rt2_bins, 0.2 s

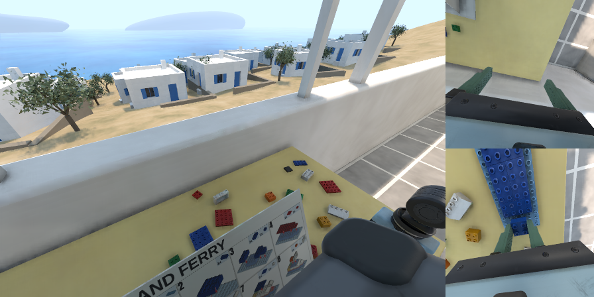R 149 -540 58, 1 1 -100, -100 1 -1, 30. L 463 368 399, 1 0 -100, 0 100 0, 110. Base. Head -31 37. Camera 198 -45 578, 69 -41 -60, -51 -86 0

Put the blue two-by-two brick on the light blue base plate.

0 129 128 116 128 128 128 255 128 128 128 128 128 128 0 128 128 128 128 128
